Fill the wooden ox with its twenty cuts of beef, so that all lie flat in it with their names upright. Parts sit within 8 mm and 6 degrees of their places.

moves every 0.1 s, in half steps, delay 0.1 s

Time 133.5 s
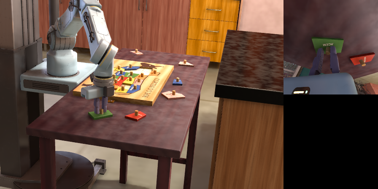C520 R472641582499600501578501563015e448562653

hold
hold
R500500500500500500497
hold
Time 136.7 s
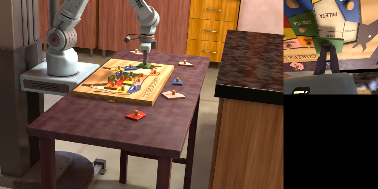C520 R510630698498600499512501599011e454522715

R500520503
R499510499
hold
hold
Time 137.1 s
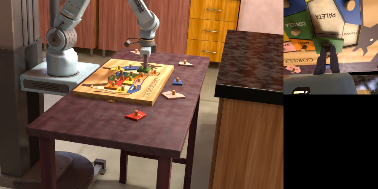C520 R510634699499600500512500599011e457524714

R500500500
hold
R497504503
R496508504500502500500
R497510503
R500510500
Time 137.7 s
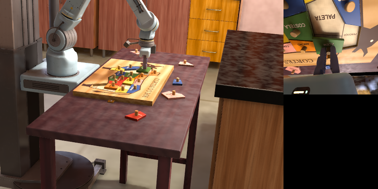C520 R510635700499600500512500599011e457524714

R500510500
R501510499
R503510497
R503510497
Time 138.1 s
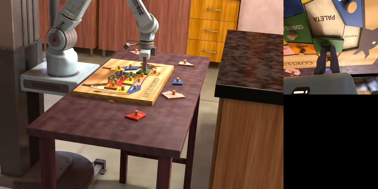C520 R510637700499600500513500599011e459525714

R501506499
hold
hold
R500500500500500500509
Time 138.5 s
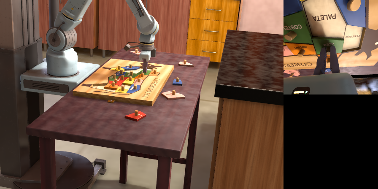C520 R510639699499600500513500599011e460525713

hold
hold
hold
R500496500
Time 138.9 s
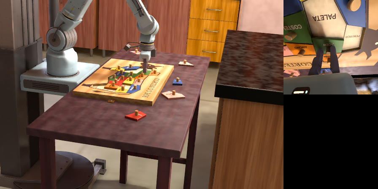C520 R510639699499600500513500599020e460525713

R500486503
R503474503
R510462498500502500500
R525456488499508501500
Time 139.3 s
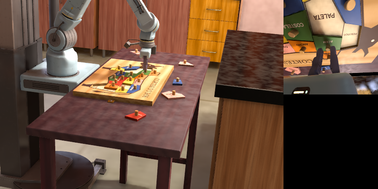C520 R511635700499600500513500599020e458524714

R546460475499514501500
R569472463500520500500
R584484453500524500500
R590500450500526500500
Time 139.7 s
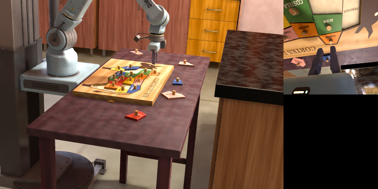C520 R522627693499600499525501597020e460525714

R592514450501528499500
R587526453501526499500e566560466
R571534461500522500500
R549534472500514500500
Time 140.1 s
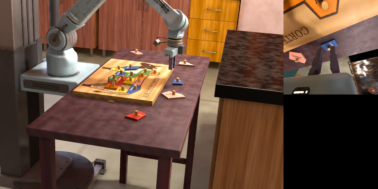C520 R541630683498600500543501590020e474537708

R527526487500508500500
R507516496
R501506499
hold
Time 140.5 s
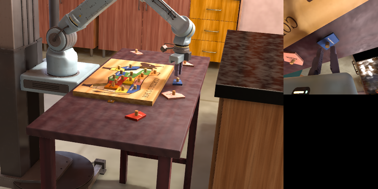C520 R546635680498600500548501588020e481544705

hold
hold
R499506501500500497500
R499514501
R500520500
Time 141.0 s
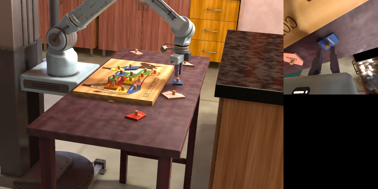C520 R546636680499600500548501588020e481544705

R499524499
R497520497
R499514496
R500508497
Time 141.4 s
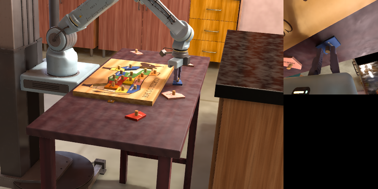C520 R546640680499600500548500588020e482545704

hold
hold
R500500500500500500489
hold
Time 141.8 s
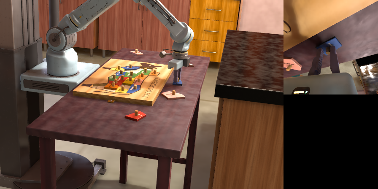C520 R546641680499600500548500588020e482546704

hold
hold
hold
R500500500500500500497
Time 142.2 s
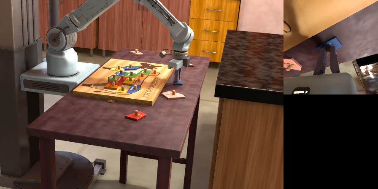C520 R546641680499600500548500588011e482546704

hold
hold
R500484500
R500466500
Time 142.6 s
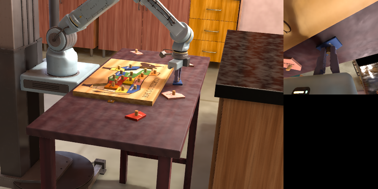C520 R546641680499600500548500588011e482546704

R497448497500498500500
R489440495500494500500
R470444482500484500500
R447452468500472500500
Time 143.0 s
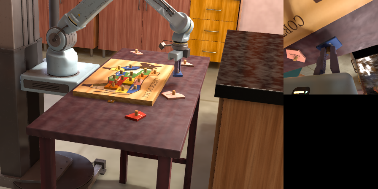C520 R544630679500600500545500589011e478542705

R423470453500462500500
R409484445500454500500
R401490441500448500500
R399492441500448500500
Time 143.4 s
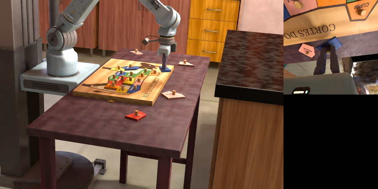C520 R527624668500600500516500599011e466533700

R396496438499448501500
R397498440499448501500
R399502441500446500500
R396504438500446500500
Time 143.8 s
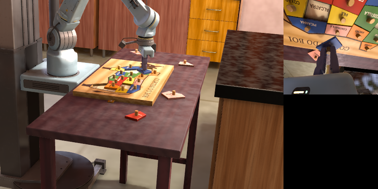C520 R504623655499600500476500597011e451527695

R399508438499448501500
R401510441499450501500
R410518446501454501500
R424526455501460501500
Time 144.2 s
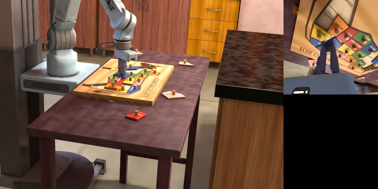C520 R482625642499600500441499581011e438525689

R453534471500474500500
R474534486500488500500
R491530494
R499522499
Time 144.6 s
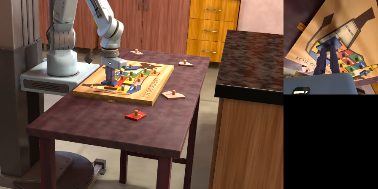C520 R473632637499600500429499570011e433527683

hold
R500502500
R500500500499498499500
hold
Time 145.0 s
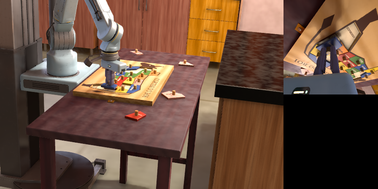C520 R473634637499600500429499570011e434528682

R500500500500500500500
hold
hold
R500502500500502500500
R500506500
